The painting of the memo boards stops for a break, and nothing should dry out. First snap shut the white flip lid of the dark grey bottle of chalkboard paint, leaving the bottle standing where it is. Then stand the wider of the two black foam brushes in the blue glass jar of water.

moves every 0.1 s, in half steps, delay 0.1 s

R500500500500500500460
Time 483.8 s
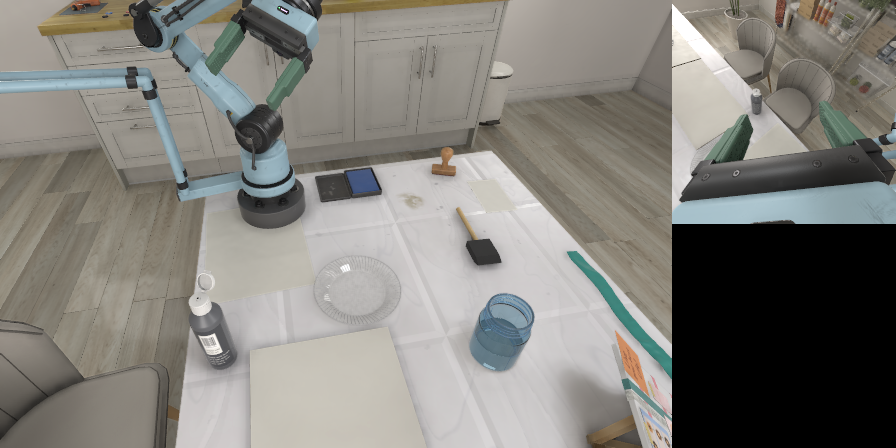C541 R463553385445554436416465543094

R498504492499500496460
R494512479497502490460
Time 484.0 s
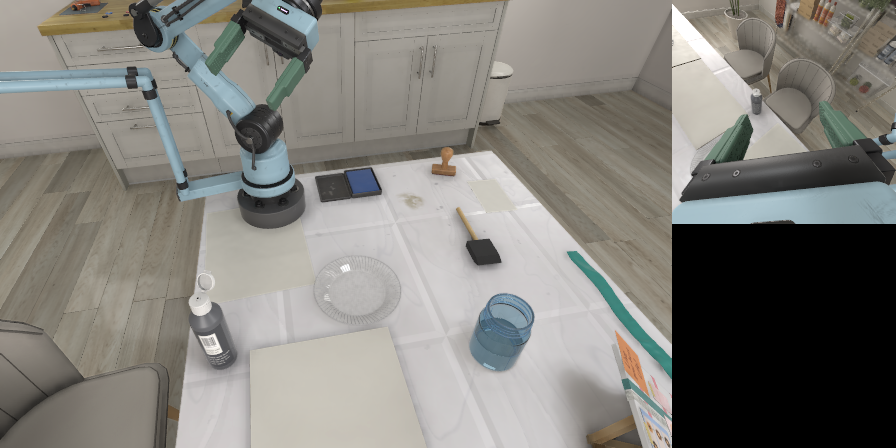C541 R463553384446554436416466543094

R489520470497504476500
R489526464494508458463
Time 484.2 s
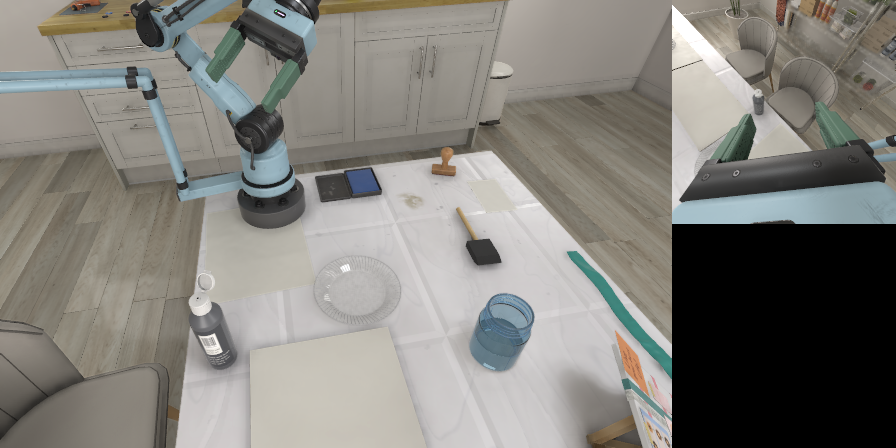C541 R462555381448557436415472544070

R491528461494512443500
R493530460495516439500
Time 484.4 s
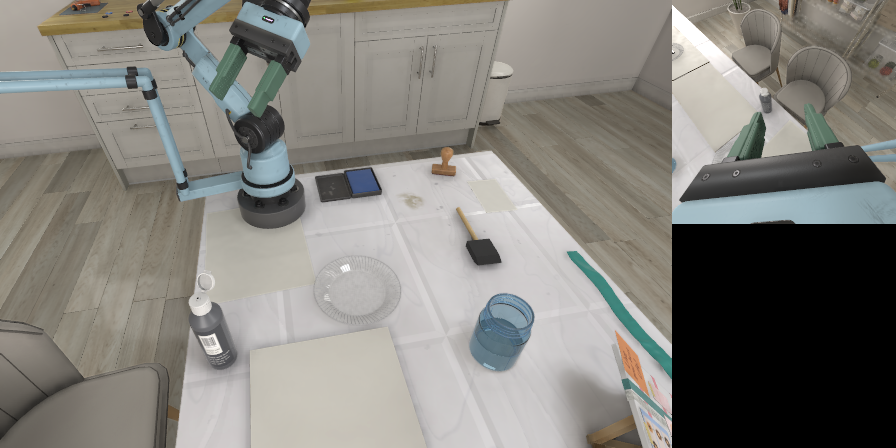C541 R461558377457565437413489548054

R491530461496520437500
R491530461497524438500
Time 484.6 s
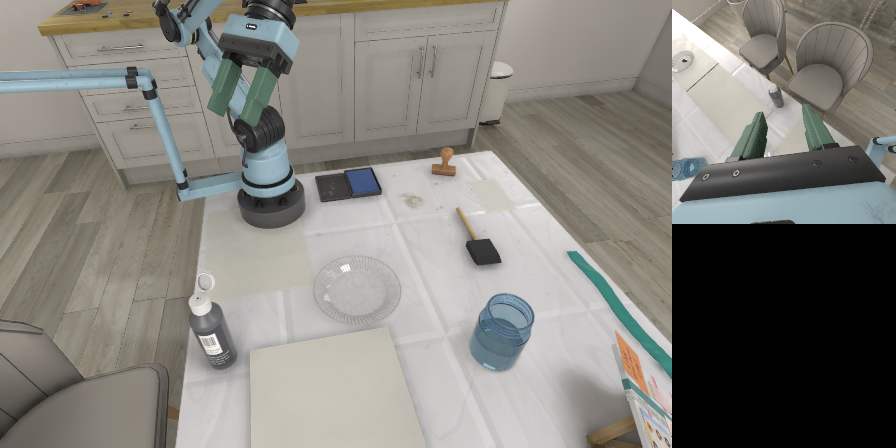C541 R460561373468572439416508554047

R490528459499526438500
R489530455499530440500
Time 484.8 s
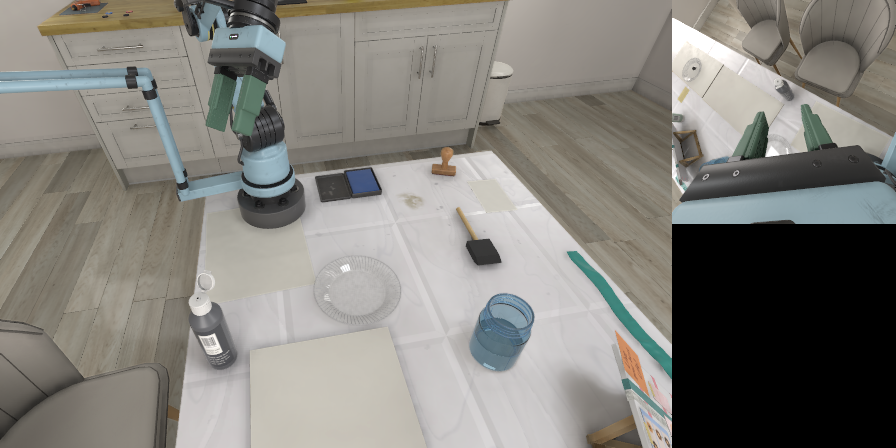C541 R459564369479578441425526561047

R484532453501536439500
R482534451501540437500
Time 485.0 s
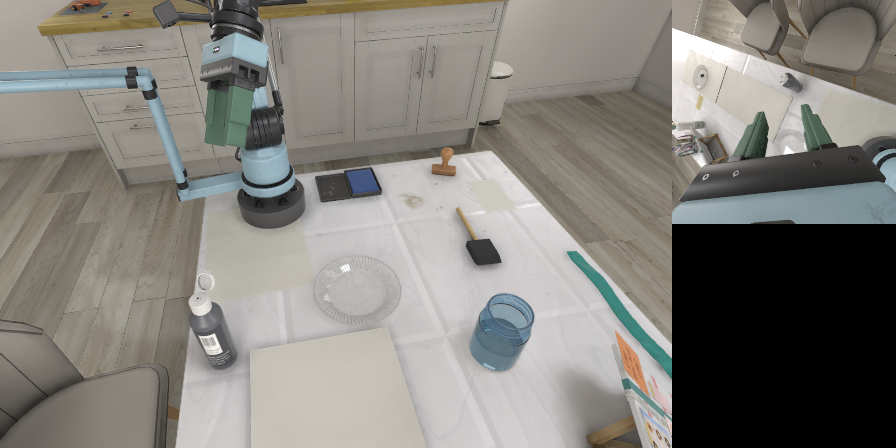C541 R457567364488582443440540569047

R479534448500542435500
R477534448501544437500
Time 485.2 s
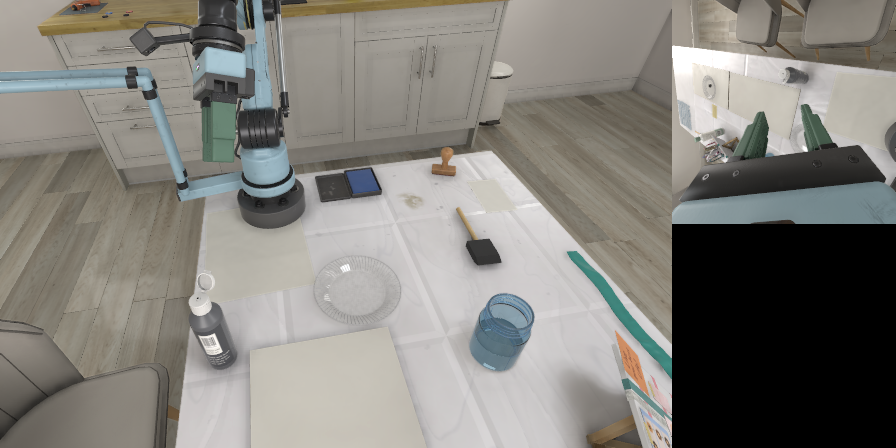C541 R455571359499583444461551577047

R473536451501544437500
R473538458500542435500
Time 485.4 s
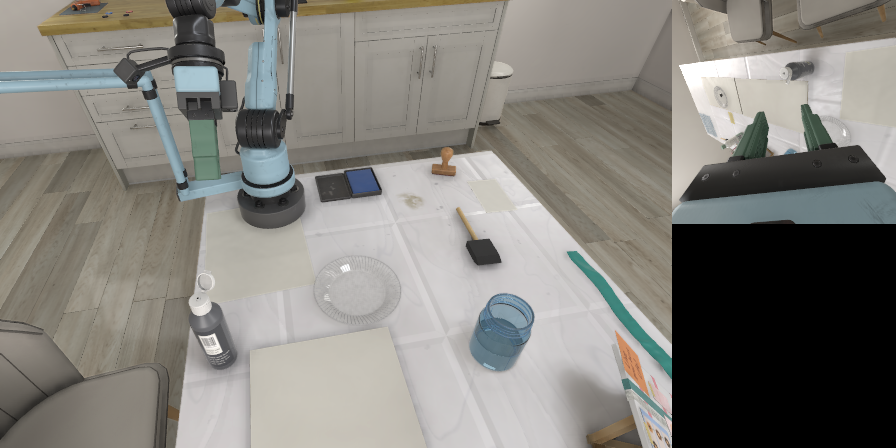C541 R453573355506583444479556580047

R472540462502540435500
R477540465501536433500
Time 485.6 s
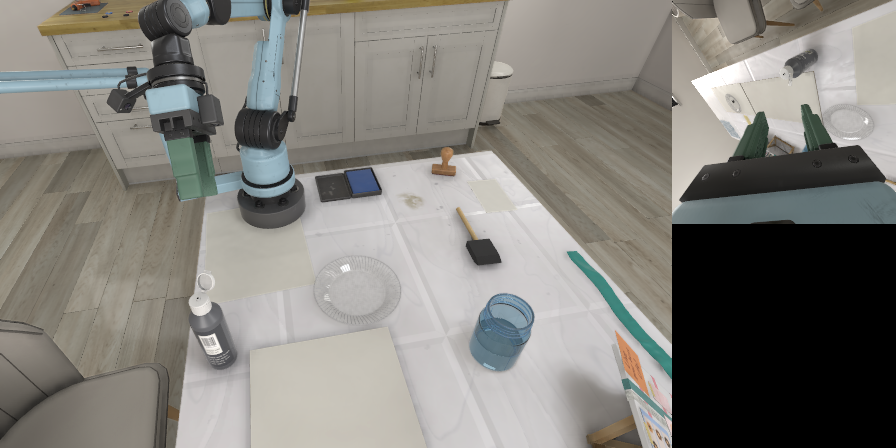C541 R450577351516580443504558582047

R484540467503532432500
R492540471504526436500
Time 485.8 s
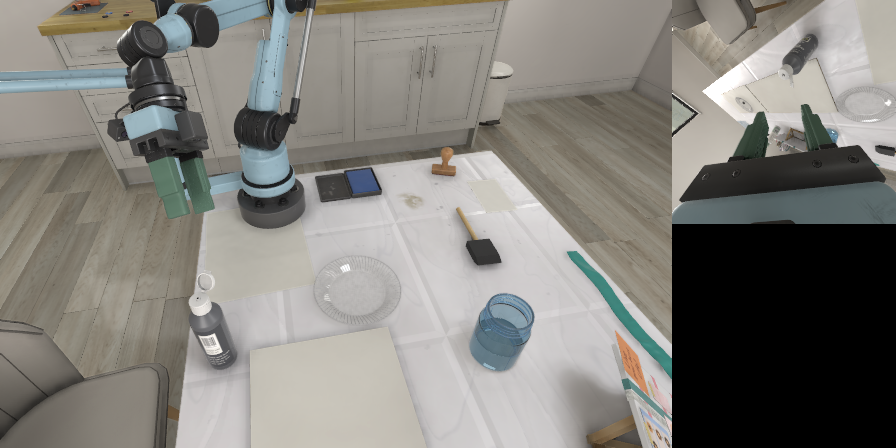C541 R448583347530574440532551580047

R499540473505520444500
R502536477503512460500
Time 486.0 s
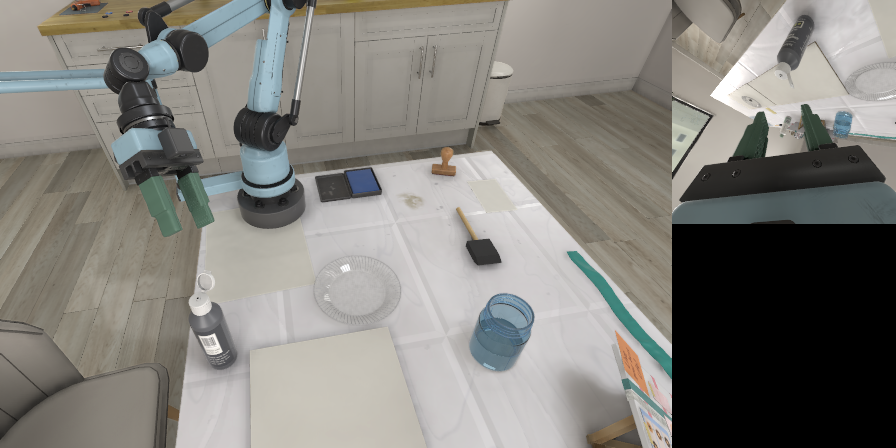C541 R447587344540568438548542577047

R503532480502506477500
R501520489502502491500
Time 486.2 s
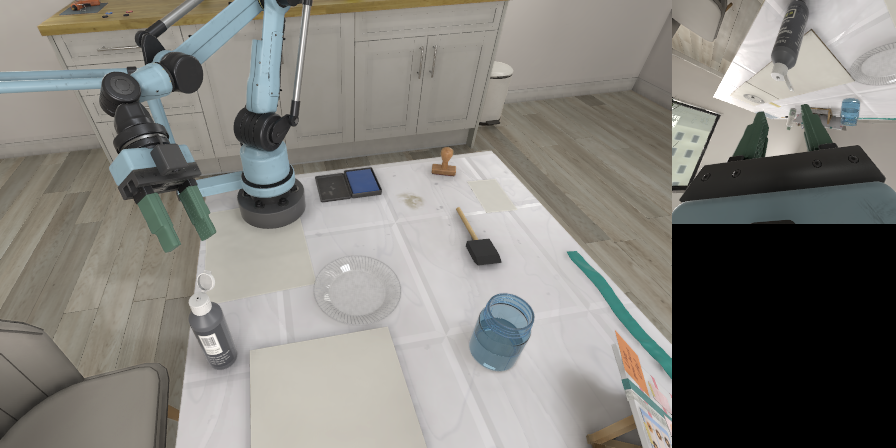C541 R448590342545564438554536576047

R501508496
hold
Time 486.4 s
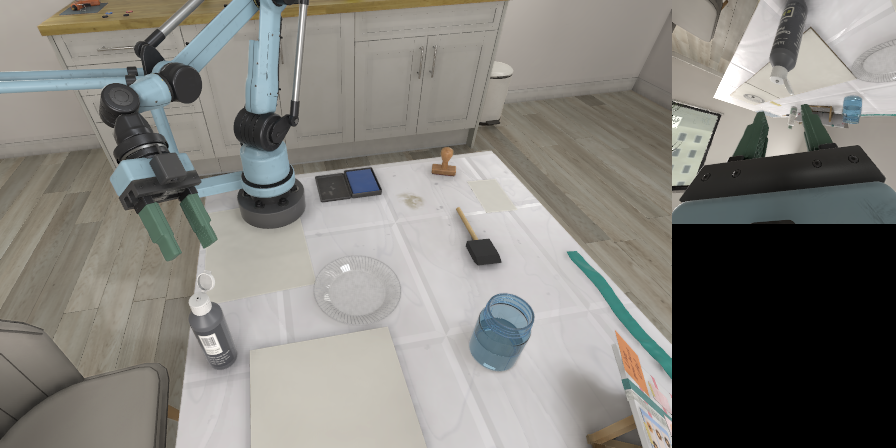C541 R448591341546564438554535576047

hold
hold
R500514494
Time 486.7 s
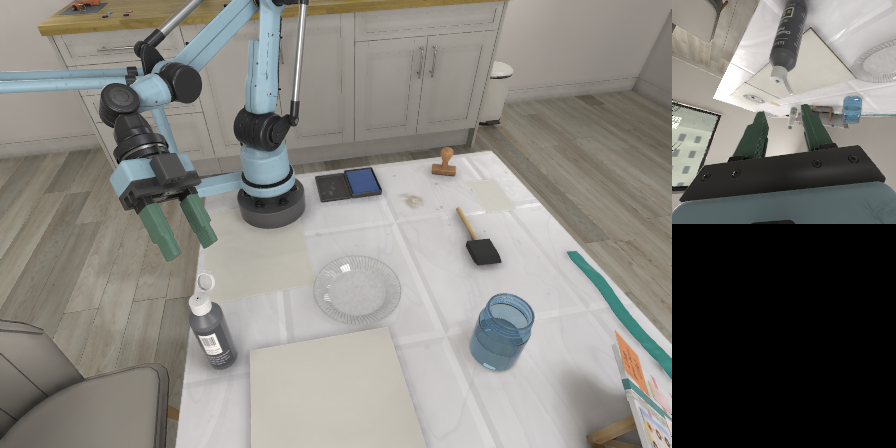C541 R448591341546564438554536576047

R502532485
R504552472498498501500
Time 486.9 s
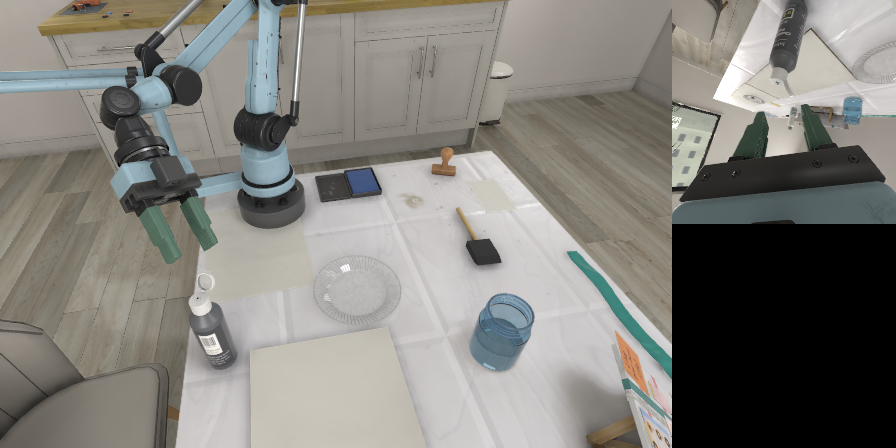C541 R448594340546564438554536576047

R506566465
R505564465
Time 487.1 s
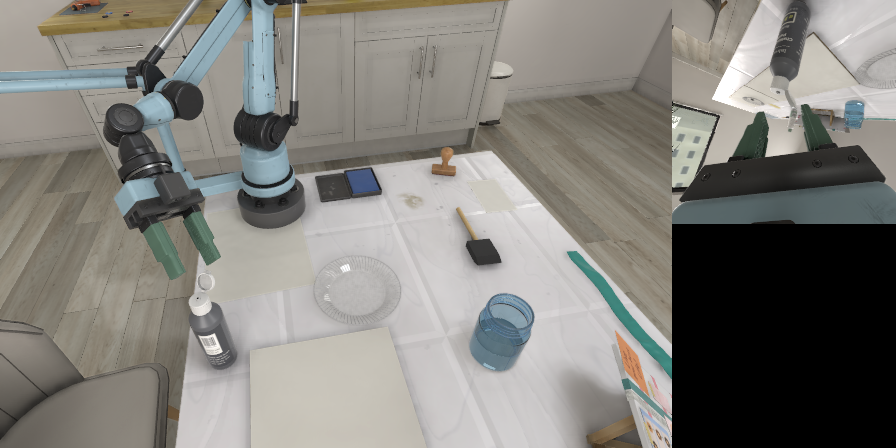C541 R449600336546563438553536576047

R505548476504500499500
R505522488521500488500
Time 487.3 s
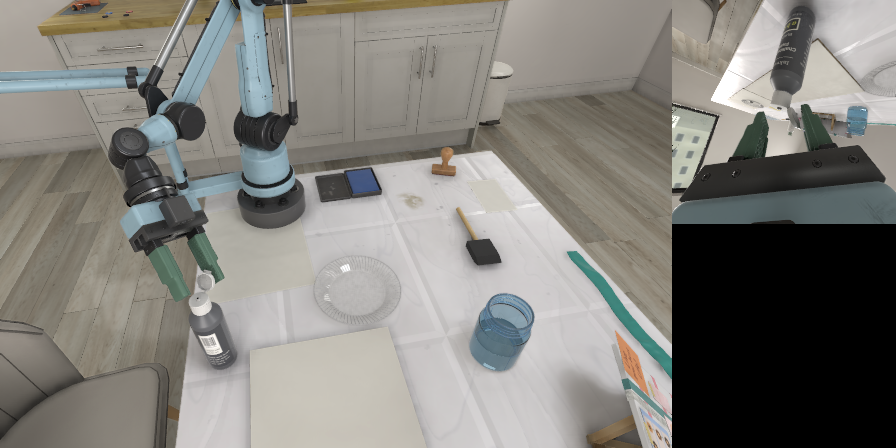C541 R449606333546563438553536577047

R504504499538500474500
R502492501551500467500
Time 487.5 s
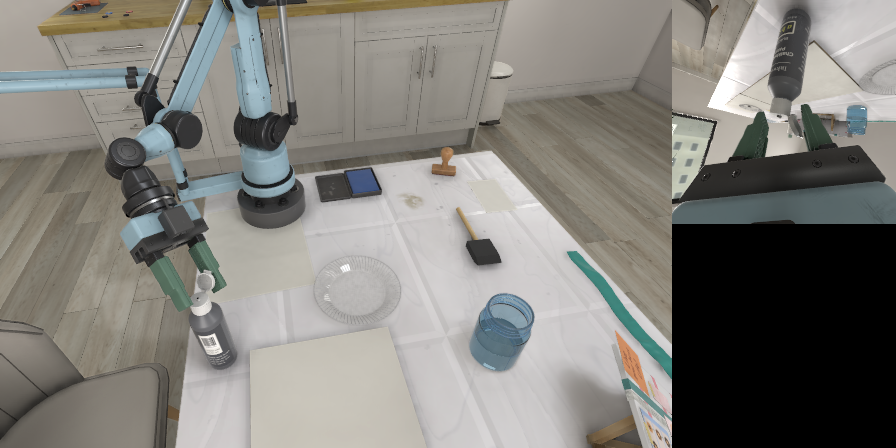C541 R450606333552567446556521580047

R500488500552500464500
R499488496552500464500
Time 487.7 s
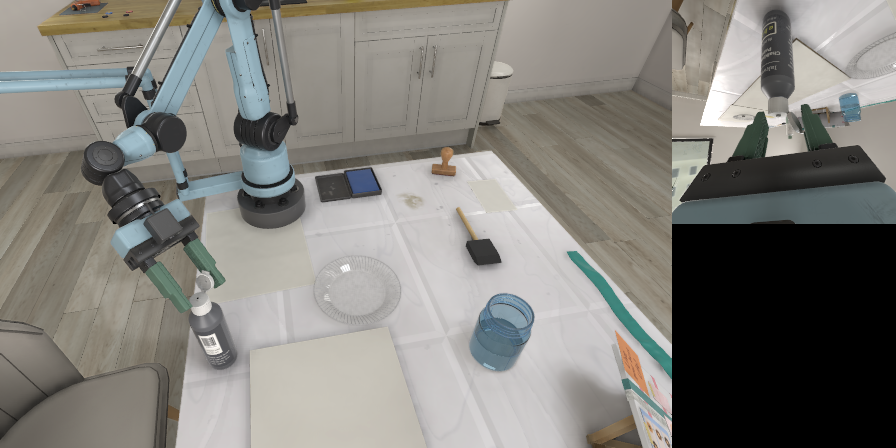C541 R450605333560568459557499582047

R496488495552500464500
R496490493552500464500
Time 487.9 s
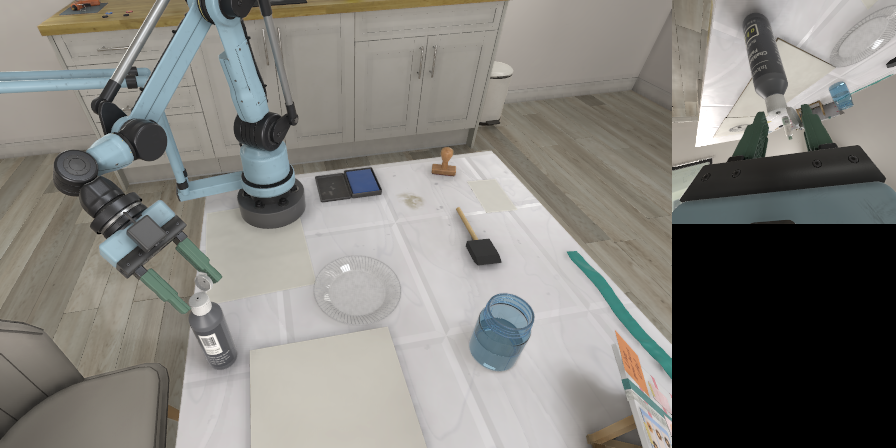C541 R450604333569567471556478580047

R495490491552500464500
R497492488552500464500
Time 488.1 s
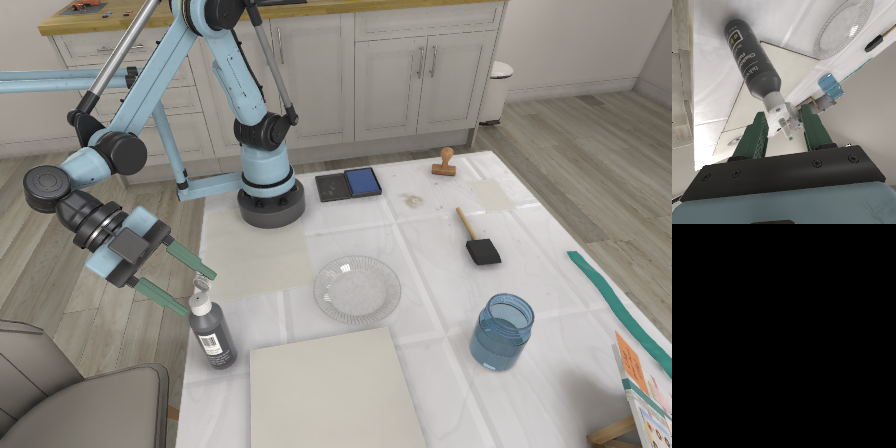C541 R449603332577562483551456574047

R495494489548500465500
R494498485531500477500
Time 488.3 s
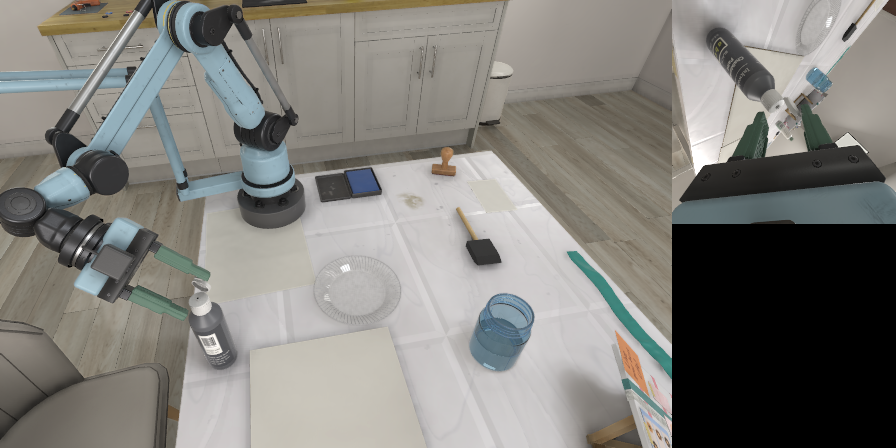C541 R449602331584554493545438565047

R492502481
R489506476502500499500
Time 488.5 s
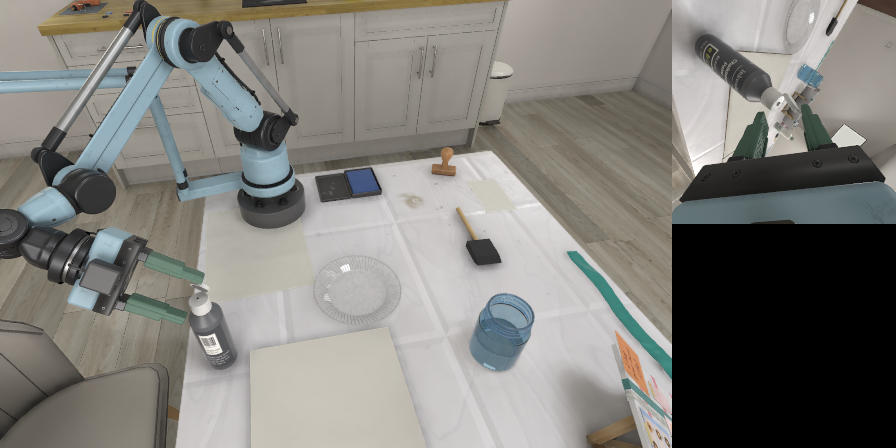C541 R448603329586550496542433561047

R486510475
R489516476
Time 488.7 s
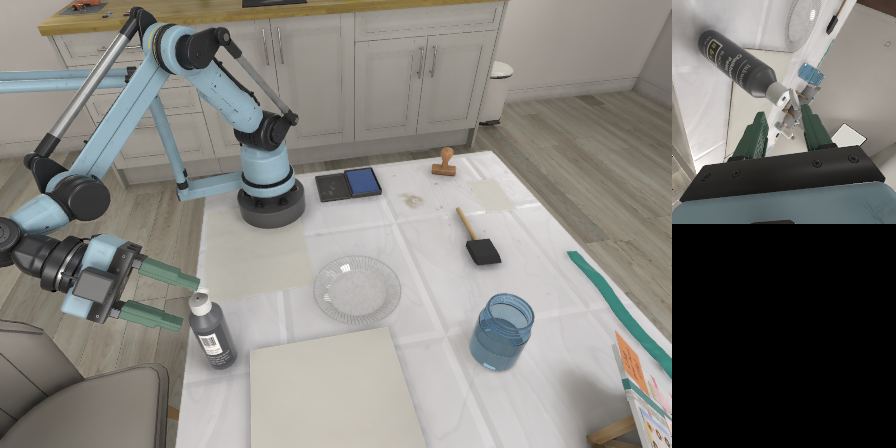C541 R446603326586551496542433561047

R495518483
R497518490
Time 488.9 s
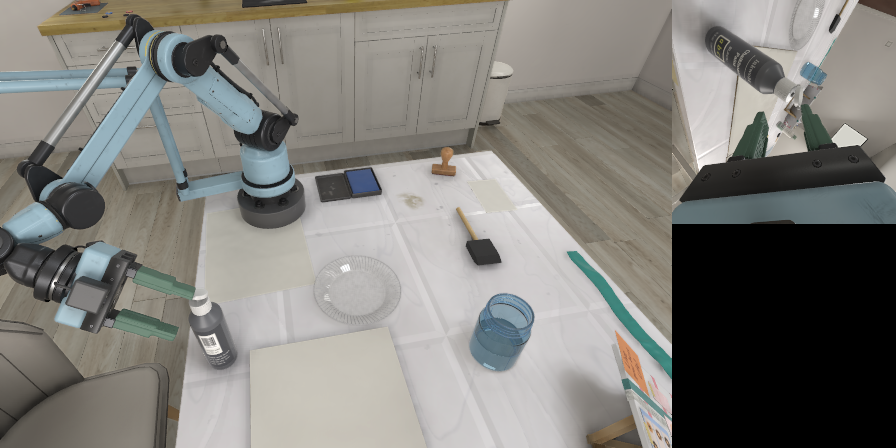C541 R446605324586551496542433561047

R499518496
R500518500
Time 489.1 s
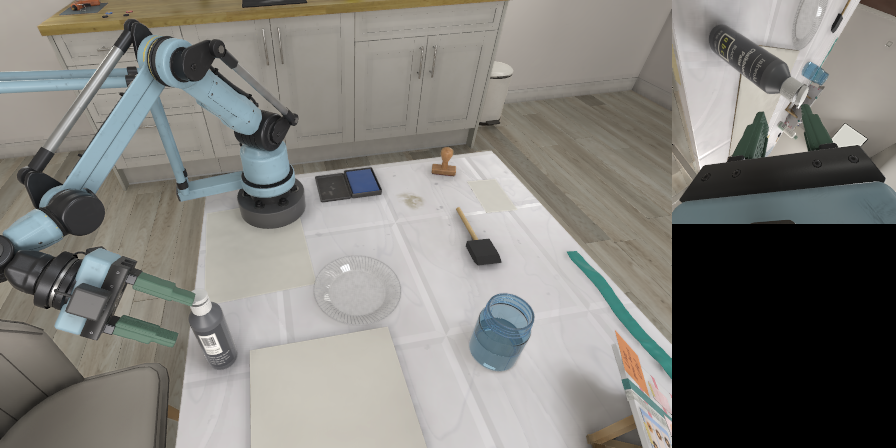C541 R446606324586550496542433561048

R500522500
R500522500
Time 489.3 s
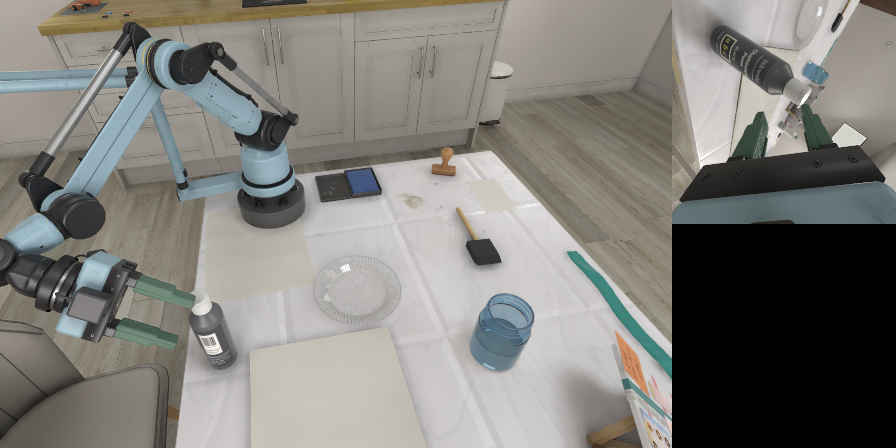C541 R446607324587549496541432561049

R501524502
hold
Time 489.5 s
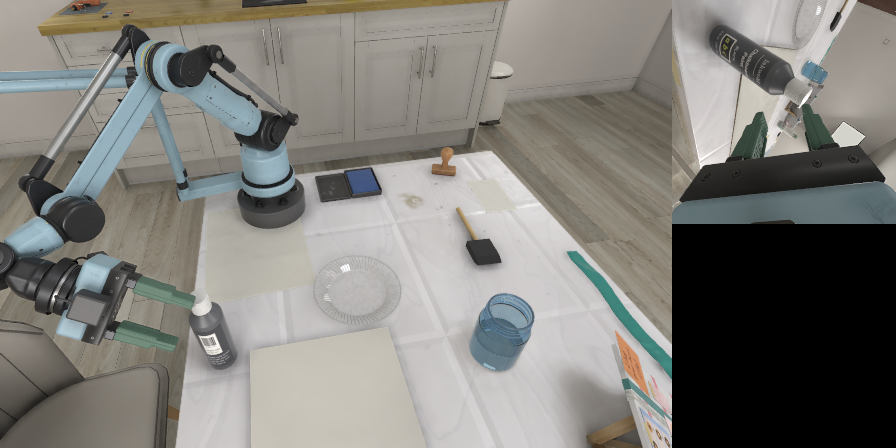C541 R445608324588548496540431560050

hold
hold
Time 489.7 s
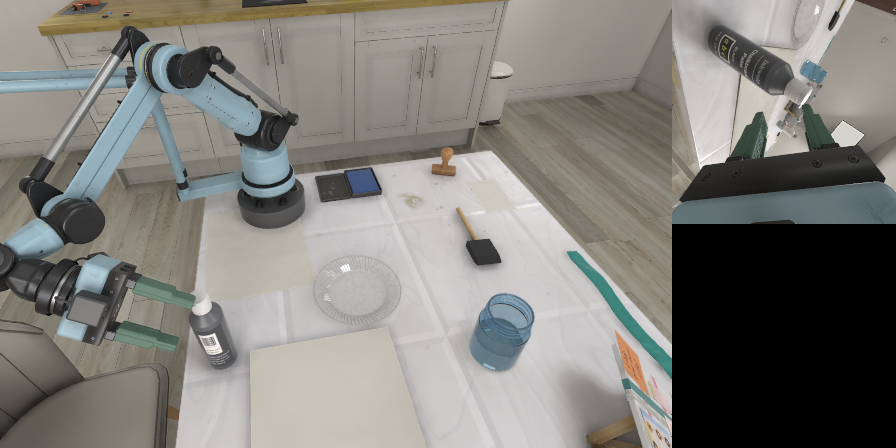C541 R445608324588547497540430560050

R501506502496500509489
R501486502
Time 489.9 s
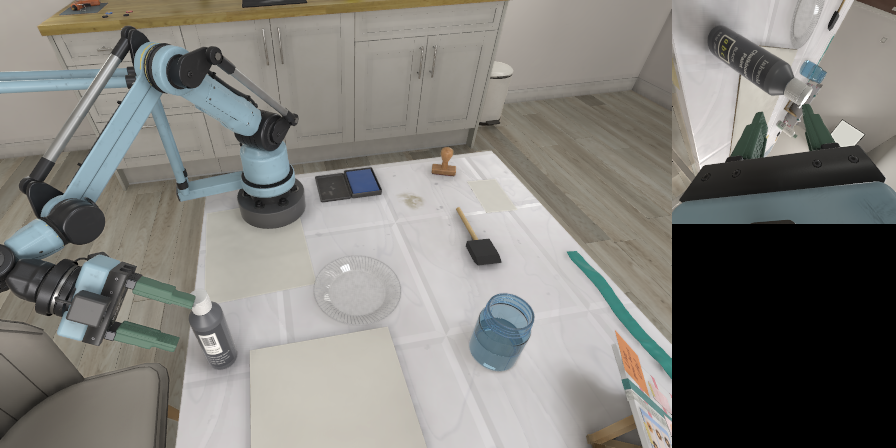C541 R445607324588548497540430560049

R502454501
R510428507
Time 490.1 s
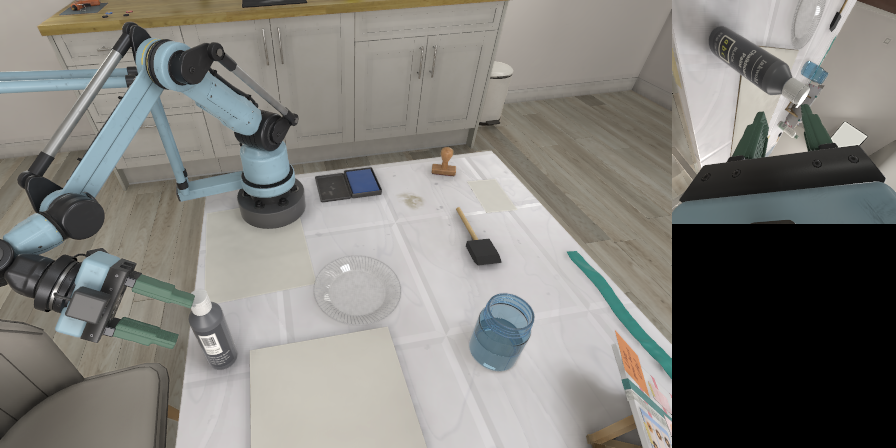C541 R446604324586550496542432560039

R544442531499500504500
R583472555502502506500
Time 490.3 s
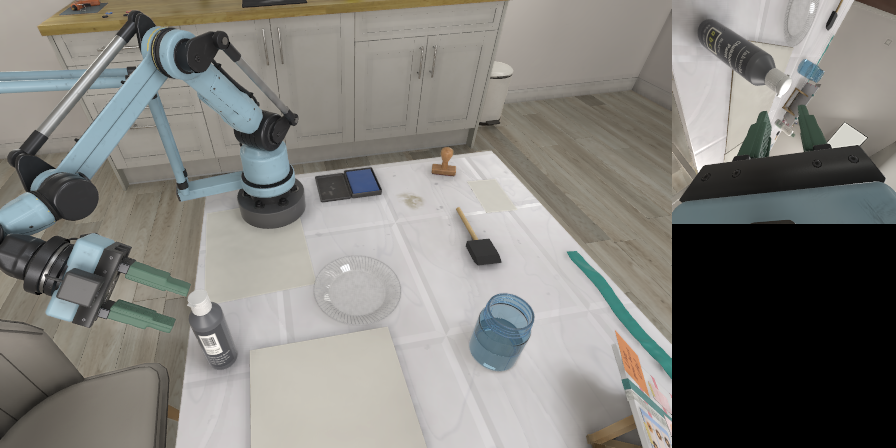C541 R449597326586551496543433561039

R604500570503504512500
R607512573507506517500
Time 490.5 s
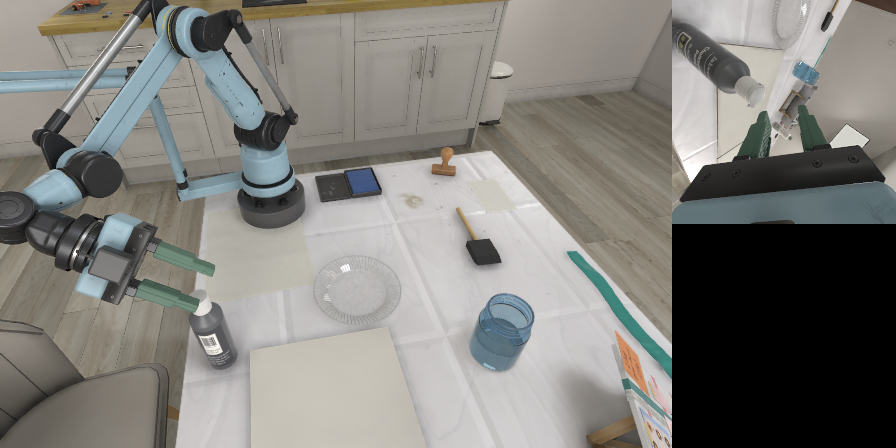C541 R459597333584554495546434559039

R605518574509506522500
R603522574510508526500
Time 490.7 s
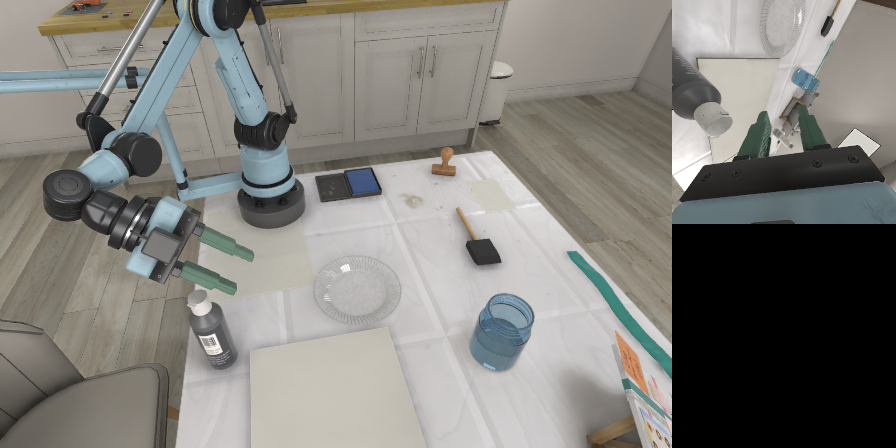C541 R470598340579561495552436556039

R603524574510510528500
R602524572510510526500
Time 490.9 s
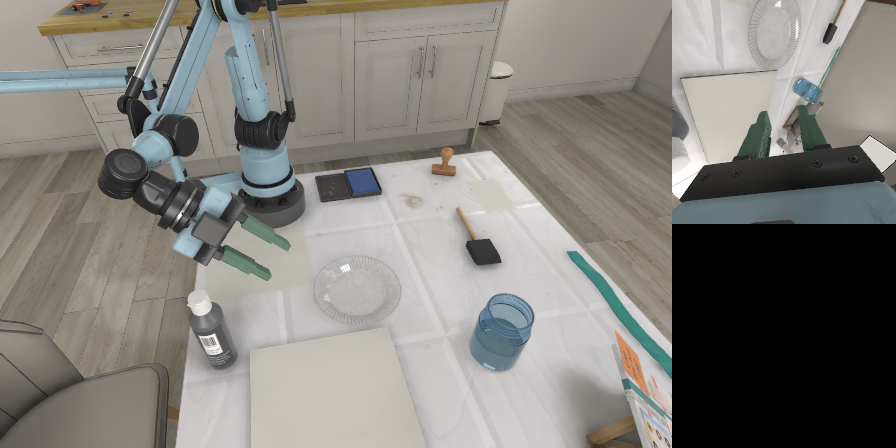C541 R480601348573568495561440552039

R602524572508510527500
R602524572508512527500
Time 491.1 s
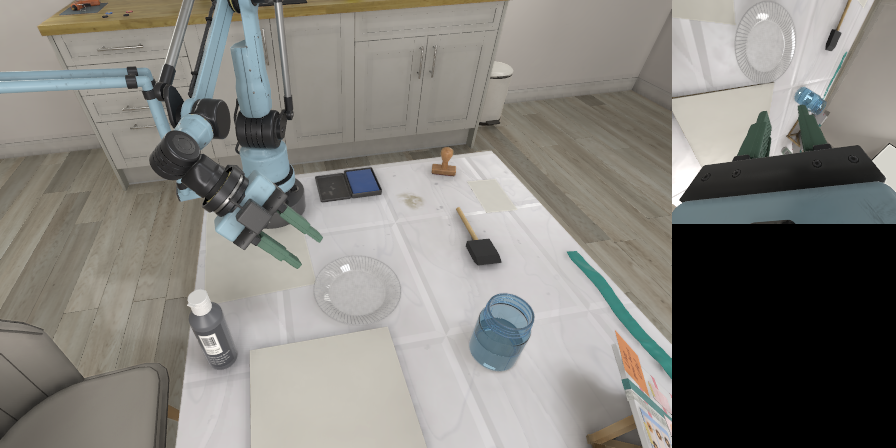C541 R488603353568573495566443549039

R600524571508512527500
R600524571508512527500
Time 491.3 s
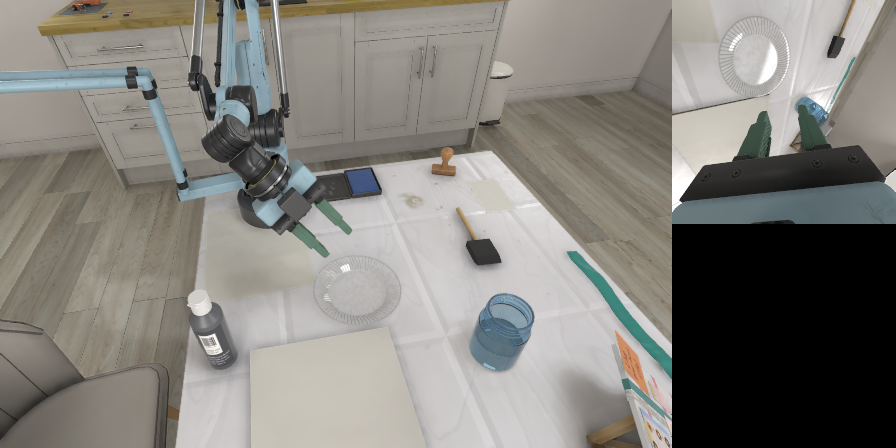C541 R501606362558581494575450544039

R602526572508512527500
R602526572505514526500
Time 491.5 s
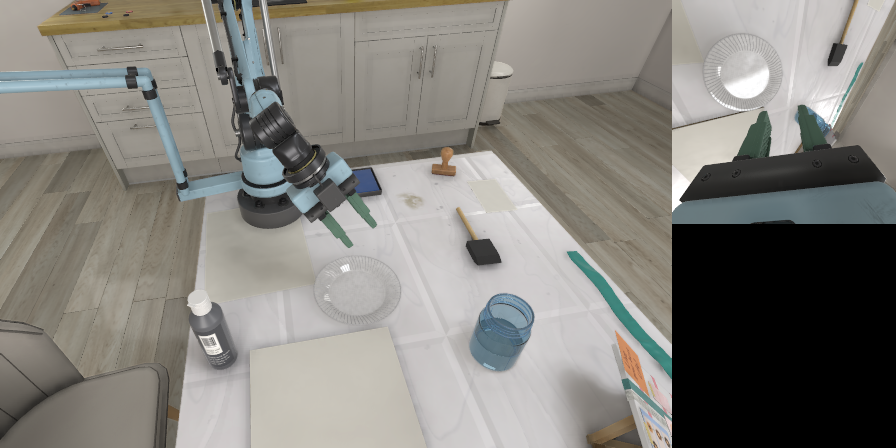C541 R511609370549587494581457539039

R602526570505514526500
R604526572505514526500
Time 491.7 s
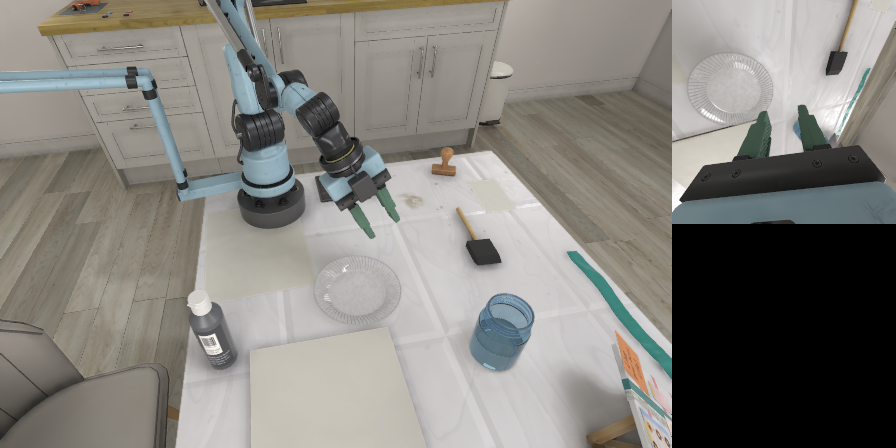C541 R521612377541591492587464535039

R602528572505514526500
R602530572505514526500
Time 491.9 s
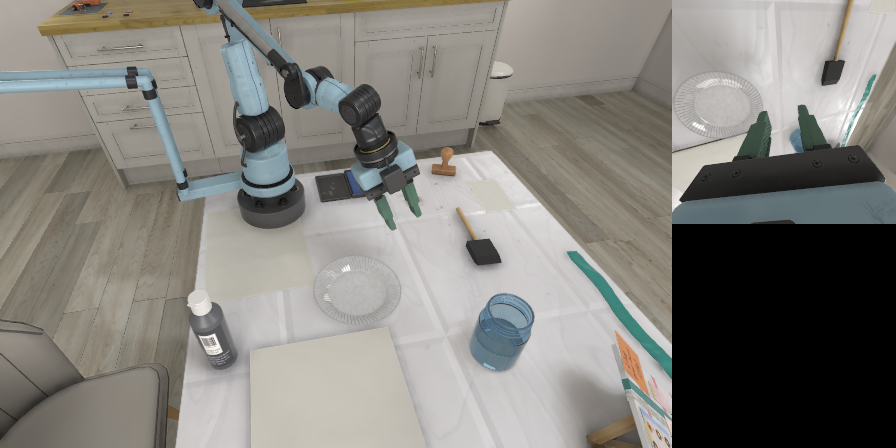C541 R531614384532594492591472530039

R602532570504514528500
R602536570504514528500
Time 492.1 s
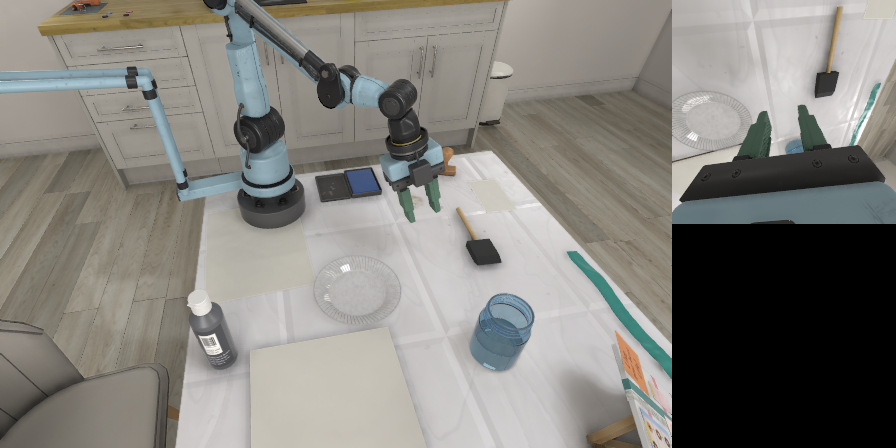C541 R539617390525596492594478526039

R599540569501514527500
R597546568501514525500
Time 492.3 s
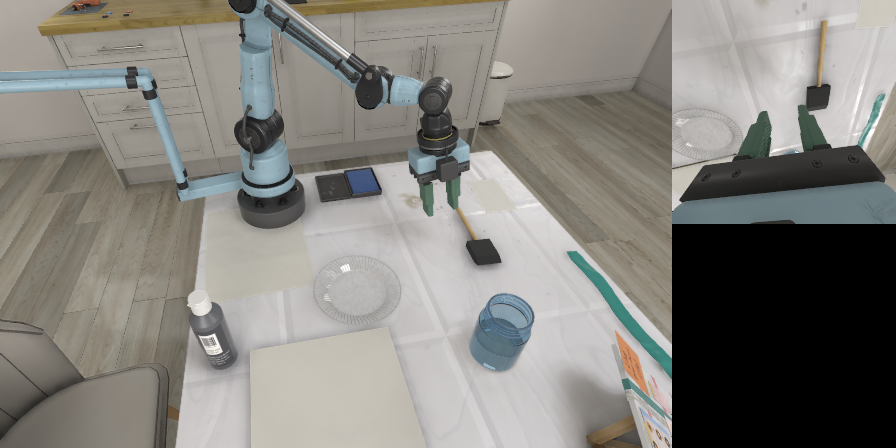C541 R551621398512599491597490520039

R589550562501512518500
R573554552501508512500
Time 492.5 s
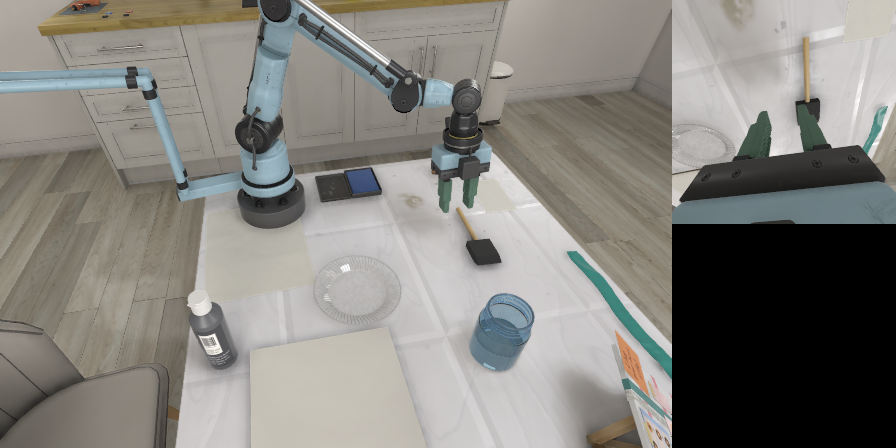C541 R560626405505599491599497516039

R549550532502504506500
R525538516
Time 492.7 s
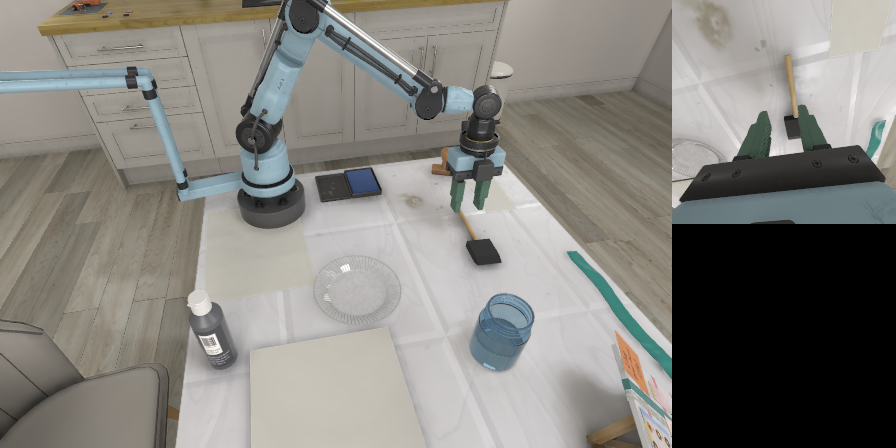C541 R566632409502600491599500514039

R510520505
R502508501500500500500
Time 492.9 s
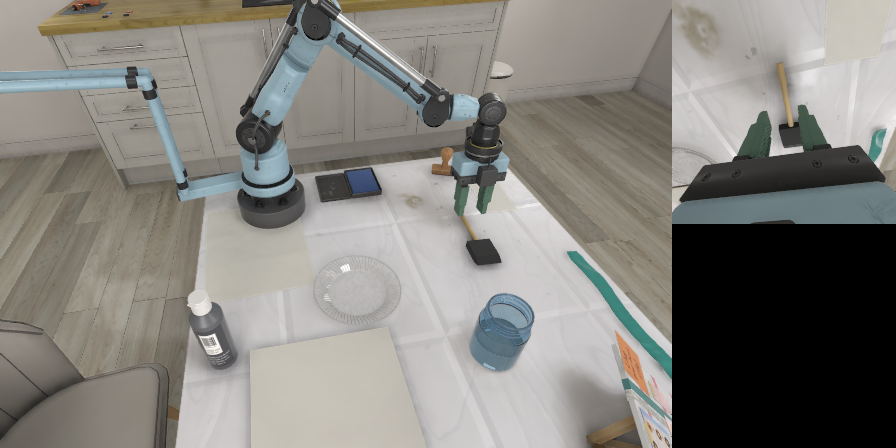C541 R567634409501600491599500514039

hold
hold
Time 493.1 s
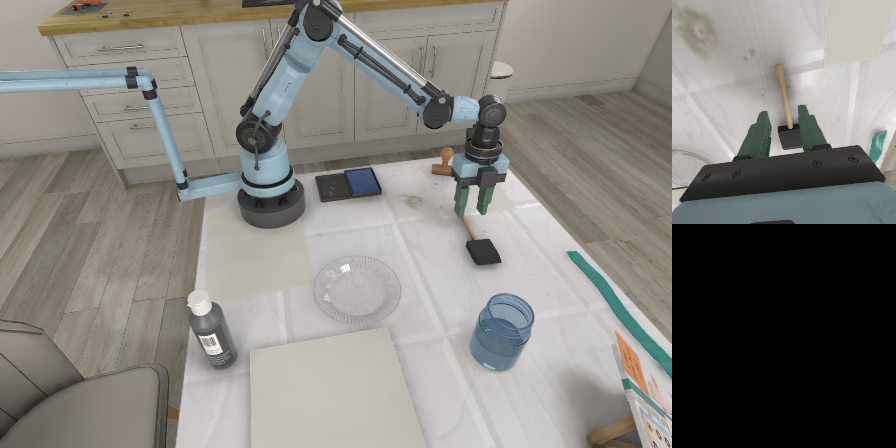C541 R567635409501600491599500514039

R502514499
R502528501
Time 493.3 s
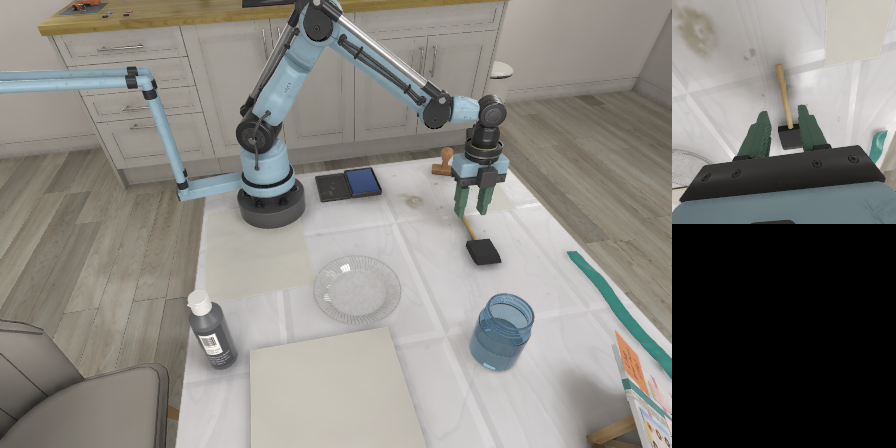C541 R567635409501600491599500514039

R504540501
R502542501500502500461
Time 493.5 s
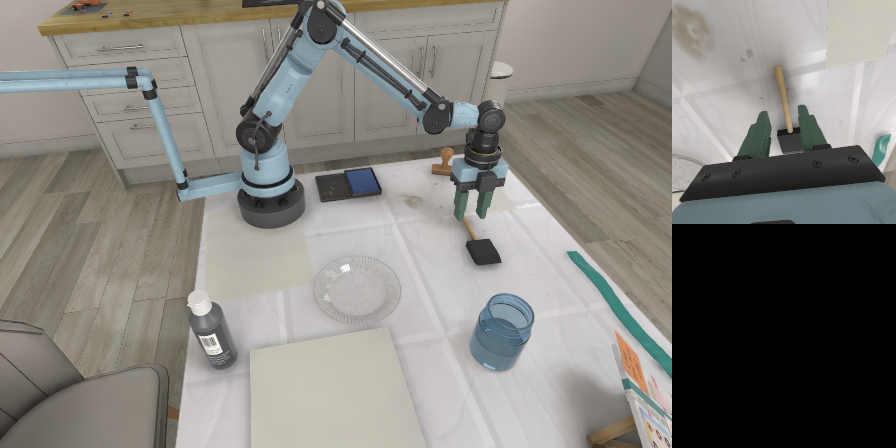C541 R568639410501600491599500514039

R502536499
R500528500
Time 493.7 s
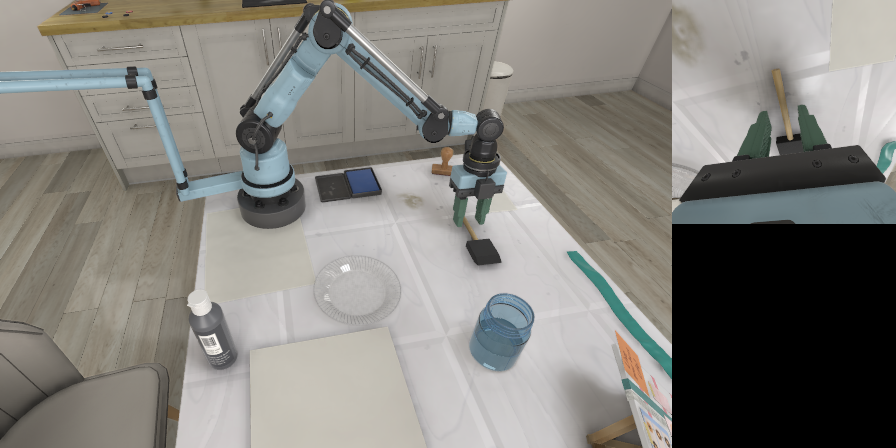C541 R568643410501600491599500513035

hold
R500506500
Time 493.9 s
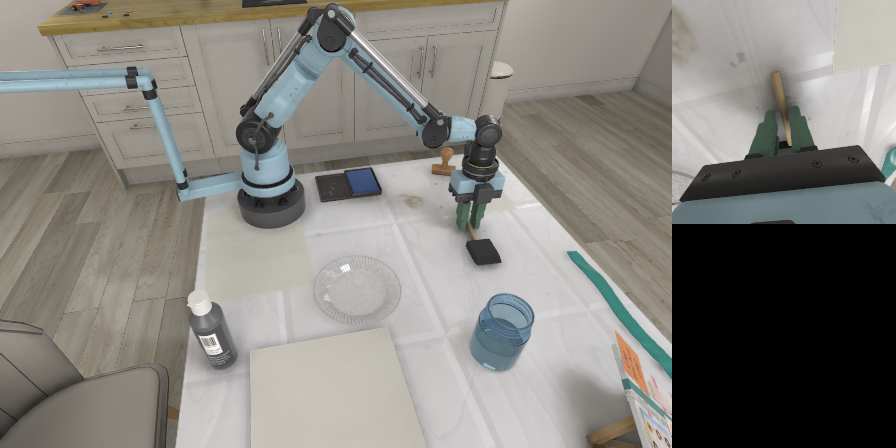C541 R568645409501600491599500513009

hold
hold
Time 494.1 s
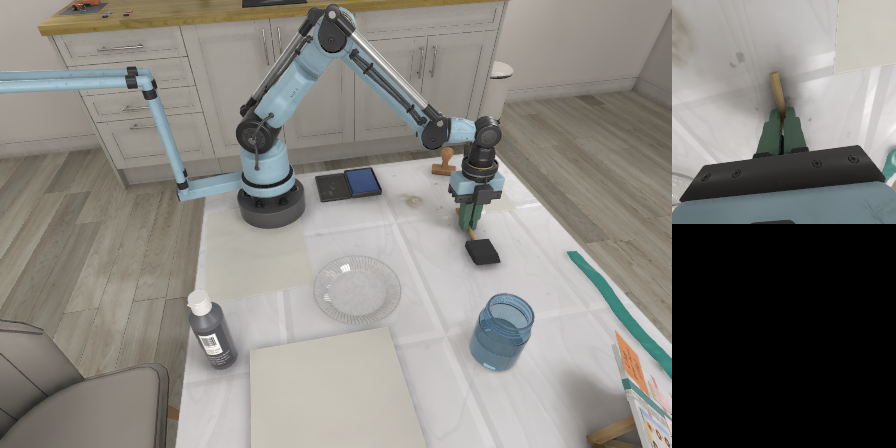C541 R568645409501600491599500513008

R500484500
R500464500
R502436499499506496500
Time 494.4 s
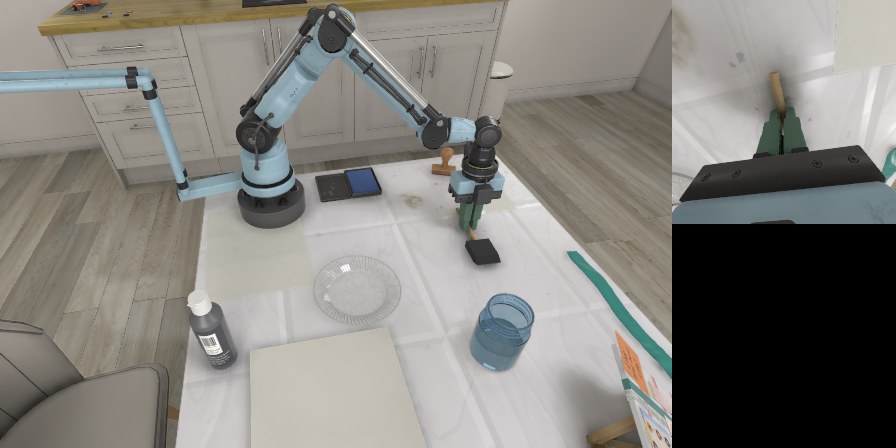C541 R568643410501600491599500513008

R503414497497514488500
R504400493493530475500
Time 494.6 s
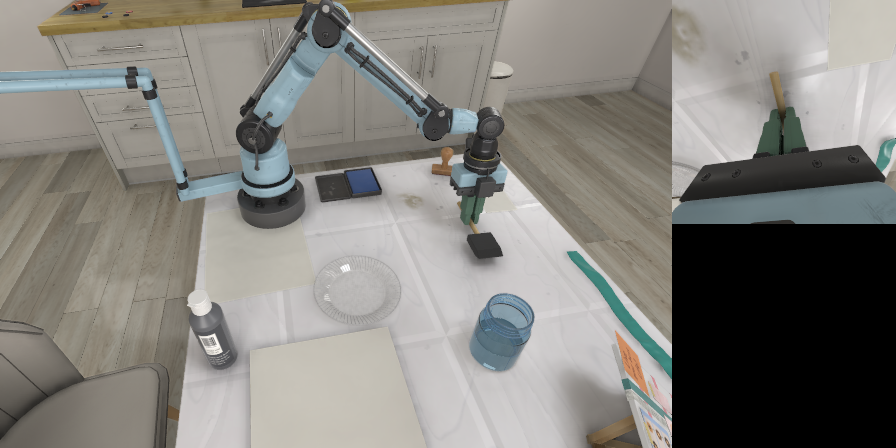C541 R568636409503600491599498510008

R505398482491546463500
R505404465491556455500
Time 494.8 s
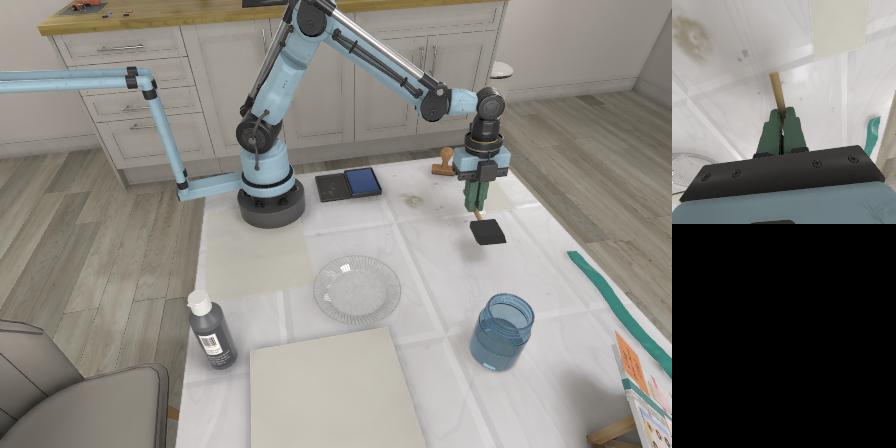C541 R568626408511599487599489499008

R502412449494556450500
R500418435498556449500
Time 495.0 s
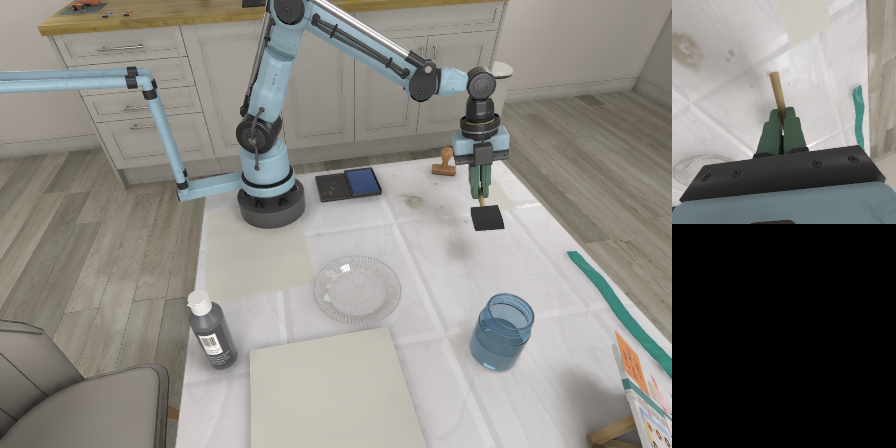C541 R569616405523595481594473480008

R498424430503554447500
R497428424507552444500
